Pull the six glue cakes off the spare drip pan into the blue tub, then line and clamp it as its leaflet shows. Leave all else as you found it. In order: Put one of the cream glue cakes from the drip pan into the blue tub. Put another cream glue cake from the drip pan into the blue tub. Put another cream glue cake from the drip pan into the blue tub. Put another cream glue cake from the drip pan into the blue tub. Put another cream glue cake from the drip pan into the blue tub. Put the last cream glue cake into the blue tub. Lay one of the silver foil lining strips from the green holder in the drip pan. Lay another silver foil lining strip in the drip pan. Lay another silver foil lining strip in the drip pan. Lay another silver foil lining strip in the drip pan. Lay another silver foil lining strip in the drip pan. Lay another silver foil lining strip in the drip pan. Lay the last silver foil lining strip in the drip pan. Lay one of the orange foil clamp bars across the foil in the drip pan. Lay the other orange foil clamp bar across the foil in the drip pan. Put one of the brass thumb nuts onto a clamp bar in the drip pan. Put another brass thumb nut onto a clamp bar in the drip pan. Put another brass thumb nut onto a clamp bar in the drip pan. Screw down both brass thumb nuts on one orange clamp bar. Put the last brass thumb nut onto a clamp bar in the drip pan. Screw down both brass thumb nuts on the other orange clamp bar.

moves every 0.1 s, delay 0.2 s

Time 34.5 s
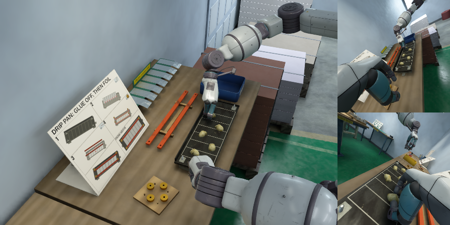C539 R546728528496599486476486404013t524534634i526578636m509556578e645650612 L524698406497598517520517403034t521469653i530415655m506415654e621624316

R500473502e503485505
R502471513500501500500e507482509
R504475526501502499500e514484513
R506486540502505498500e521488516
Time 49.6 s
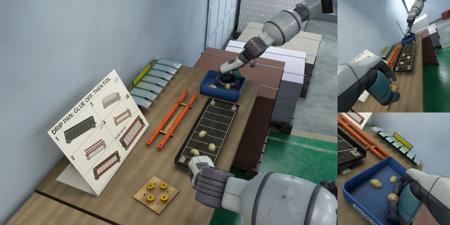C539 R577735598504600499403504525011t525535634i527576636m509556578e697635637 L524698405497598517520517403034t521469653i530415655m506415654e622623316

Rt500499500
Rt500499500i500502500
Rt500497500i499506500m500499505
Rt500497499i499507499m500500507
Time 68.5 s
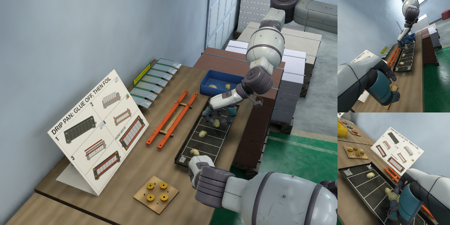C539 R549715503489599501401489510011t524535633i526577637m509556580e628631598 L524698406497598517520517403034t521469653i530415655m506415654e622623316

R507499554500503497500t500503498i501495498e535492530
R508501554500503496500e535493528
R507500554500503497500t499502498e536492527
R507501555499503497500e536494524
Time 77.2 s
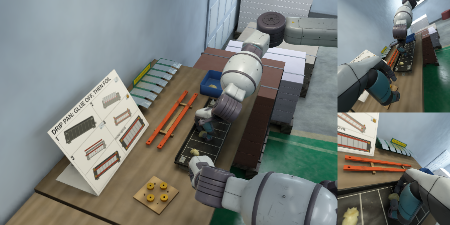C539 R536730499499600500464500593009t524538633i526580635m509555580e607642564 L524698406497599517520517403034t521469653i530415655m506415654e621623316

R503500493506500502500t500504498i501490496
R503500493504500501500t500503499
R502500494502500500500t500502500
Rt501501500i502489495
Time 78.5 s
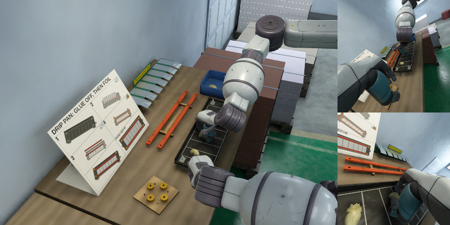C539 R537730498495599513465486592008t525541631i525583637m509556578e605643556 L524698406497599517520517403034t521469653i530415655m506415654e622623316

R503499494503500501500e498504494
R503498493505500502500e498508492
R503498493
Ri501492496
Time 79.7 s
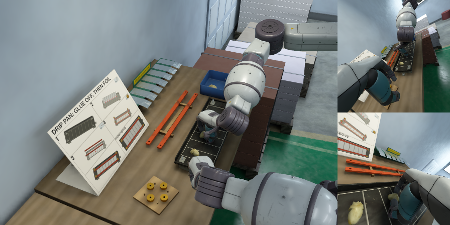C539 R537727496493598518465481592009t524538632i526580636m509556578e605646555 L524698405497598517520517403034t521469653i530415655m506415654e622623316

R509477528500496499500
R512486542499493498500e518482547
R514495549498489497500e525483556
R515500552497487497500e531485560
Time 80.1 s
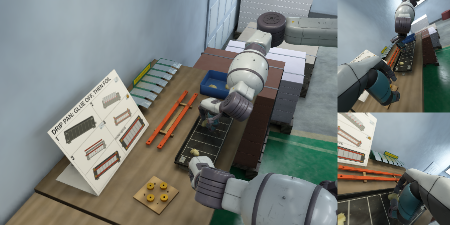C539 R540716504493598517461481590009t525538633i526579636m509556578e608642564 L524698405497598517520518404034t521469653i530415655m506415654e622623316

R515501552497486497500e535487558
R514500551497486497500e539487556
R515500550497487497500e542488553
R516501550497487497500e545489550
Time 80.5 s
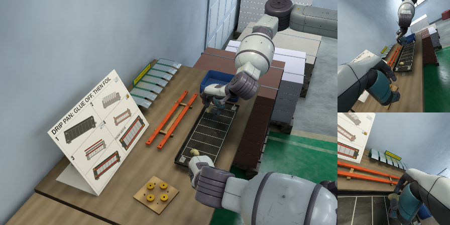C539 R547715526494599512443486581009t525538633i526579636m509556578e620635588 L524698406497598517520518404034t521469653i530415655m506415654e622623316

R514499551497487498500e549489548
R514500552497487497500e551491544
R515500551497486497500e553493540
R515499551497486498500t501507497i501494498e556493537
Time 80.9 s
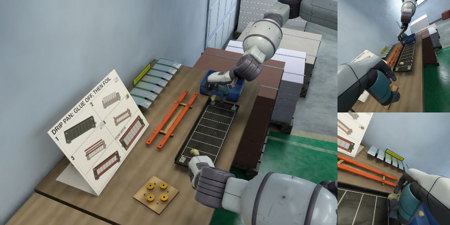C539 R553715548496600508427491568009t525538633i526579636m509556578e640630610 L524698405497598517520518404034t521469653i530415655m506415654e622623316

R515500551497487498500e555495532
R514500551497487497500e554495528
R514501551497486497500e553496524
R514500551497486498500e551496520
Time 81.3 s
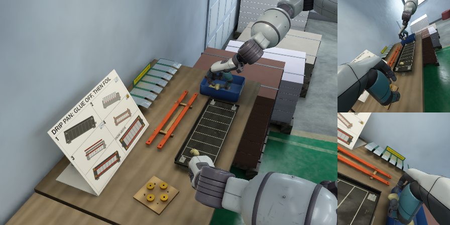C539 R560715570498600504415497552009t525539632i526580637m509556578e663627626 L524698405497598517520518404034t521469653i530415655m506415654e622623316

R514500551497487498500e547496516
R514502549497488498500e542497512
R512505544498489498500
R508518529498493499500
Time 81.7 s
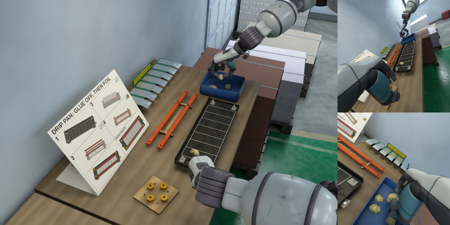C539 R567716591502600501406502533009t525539632i526580637m509556578e685625634 L524698405497598517520518404034t521469653i530415655m506415654e622623316

R504533513499497499500
R500535503e493513499
R499529500
R500517499
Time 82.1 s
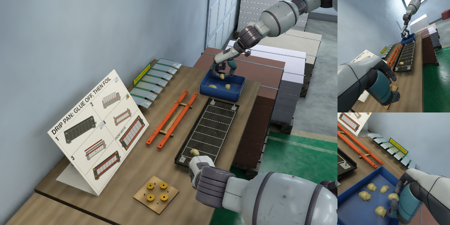C539 R570725602504600499403504524009t525539632i526580637m509556578e694628636 L524698405497598517520517403034t521469653i530415655m506415654e622623316

hold
hold
hold
hold
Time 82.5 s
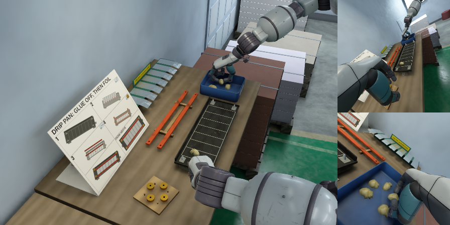C539 R570731602504600499403504524009t525539632i526580637m509556578e691631636 L524698405497598517520517403034t521469653i530415655m506415654e622623316

hold
hold
R499500500
hold
hold
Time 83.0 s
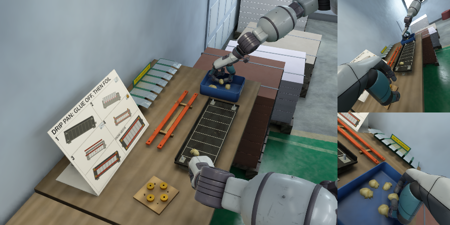C539 R570731601504600499403504524009t525539632i526580637m509556578e692631636 L524698405497598517520517403034t521469653i530415655m506415654e622623316

hold
Rt500504498i500497499
Rt501500500i500499500
Rt500499500i500501500
hold
Rt500497500i500503499m500499502
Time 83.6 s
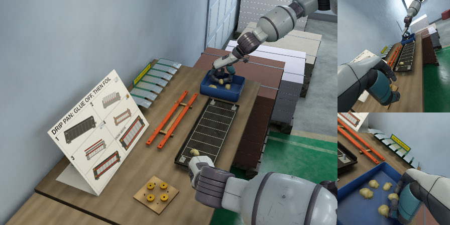C539 R569731601504600499403504524009t525539632i526580637m509556578e691631636 L524698405497598517520517403034t521469653i530415655m506415654e622623316

Rt499495501i499504499m500499507
hold
Ri500501499m500500507
Rm500500507
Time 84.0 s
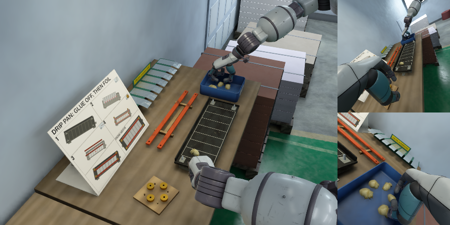C539 R569731601504600499403504524012t525536632i526583636m509555581e691631636 L524698405497598517520517403034t521469653i530415655m506415654e622623316

Rt500499500m500500507
hold
hold
R500478500t500498500i500502500
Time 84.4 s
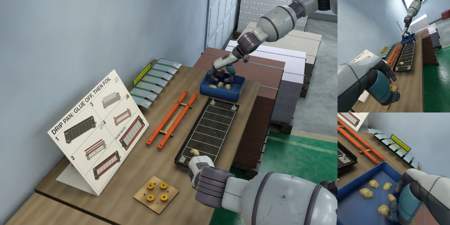C539 R569731601504600499403504524015t524533633i525584635m509555591e691631636 L524698405497598517520517403034t521469653i530415655m506415654e622623316

R500457498500499500500e510480502
R496455489500497500500t500498500e503479500
R492471476500494499500e490486497
R485487463500491499500e477492494
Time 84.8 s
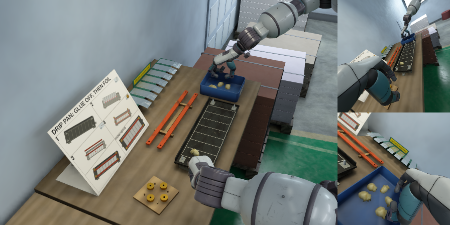C539 R569722601503600499403503524018t524532633i525585635m509555593e694627637 L524698406497598517520517403034t521469653i530415655m506415654e621623316

R481498454500488500500e468496491
R480502450500487500500e465498489
R480501450500487500500e463498487
R481501450499487500500e464498486
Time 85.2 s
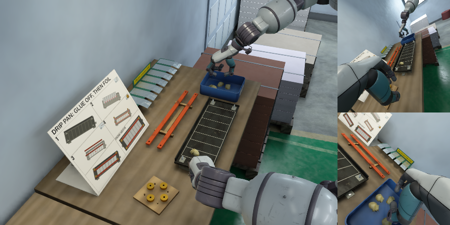C539 R564714586504600500401504511019t524531633i525585635m509555593e685623634 L524698405497599517520517403034t521469653i530415655m506415654e622624316

R482503450499487500500e464500485
R481500450500487500500e464500483
R481502449500487500500e463501481
R480501450499487501500e465499480
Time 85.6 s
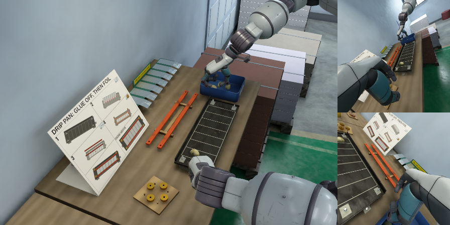C539 R555715565504600500400504491019t524531633i525585635m509555593e669622628 L524698405497599517520517403034t521469653i530415655m506415654e621623316

R482502450499487500500e464501478
R481500450499487500500e463501475
R481502450500487500500e465502474
R480501450500487501500e466501472
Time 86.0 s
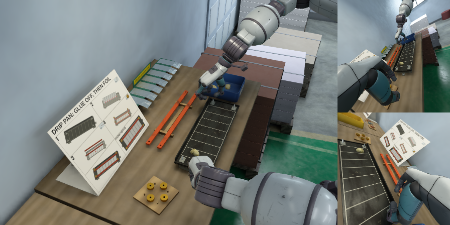C539 R547716543504600501404504472019t524531633i525585635m509555593e652622619 L524698405497599517520517403034t521469653i530415655m506415654e621623316

R481502450499487501500e467503471
R482503450499488500500e468506470
R481501450499488501500e469508469
R481500450500487501500e470508467
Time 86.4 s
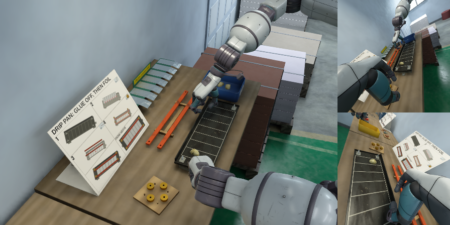C539 R538717521504600502412504453019t524531633i525585635m509555593e637622607 L524698405497599517520517403034t521469653i530415655m506415654e621624316

R482502450500487500500e471511465
R481501449500487500500e472513463
R481502450499487501500e474515462
R481502450499487501500e476517461
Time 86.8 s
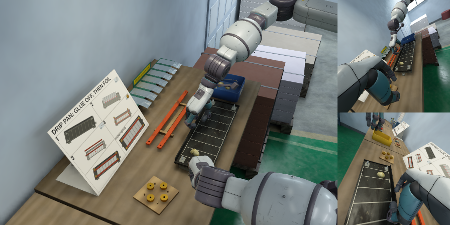C539 R530717499504600503422504437019t524531633i525585635m509555593e623626592 L524698405497599517520517403034t521469653i530415655m506415654e621623316

R482501454500488501500e479516461
R490502470500493500500
R496499490
hold
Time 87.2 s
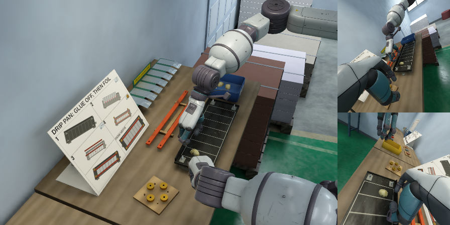C539 R521718478503600503436504423019t524531633i525585635m509555593e612633574 L524698405497599517520517403034t521469653i530415655m506415654e621624316

hold
hold
hold
hold
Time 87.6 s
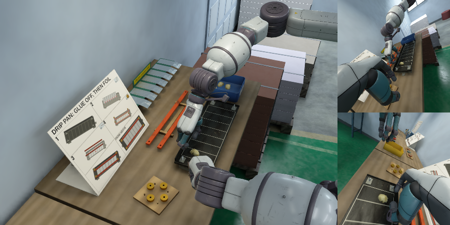C539 R520718476503600503437504422019t524531633i525586635m509555593e611634572 L524698406497598517520517403034t521469653i530415655m506415654e622623316

R507511493
R514521488
R512526490
R504522496e499509497
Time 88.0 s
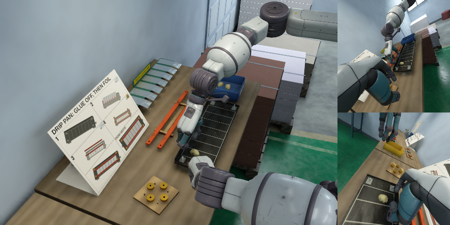C539 R521719474503600503437504422019t524531633i525586635m509555593e611635572 L524698405497598517520517403034t521469653i530415655m506415654e622623316

R501519499e499507497
R500512500
R501506500
hold
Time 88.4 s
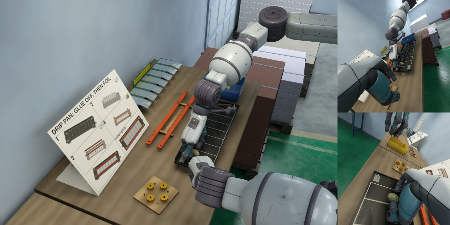C539 R524729472503600503437504422019t524531633i526585634m509555593e610639571 L524698405497598517520517403034t521469653i530415655m506415654e622623316

R501505501t500503500i500498502
Rt500505500i500497502
hold
Rt500499500i500497502
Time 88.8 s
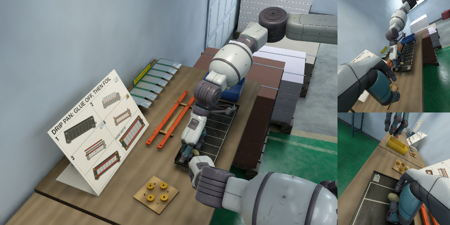C539 R524730471502600502437503422017t524532633i526584634m509555593e610639571 L524698405497598517520517403034t521469653i530415655m506415654e622623316

Ri500497502
Ri500497501
Ri500496501
hold
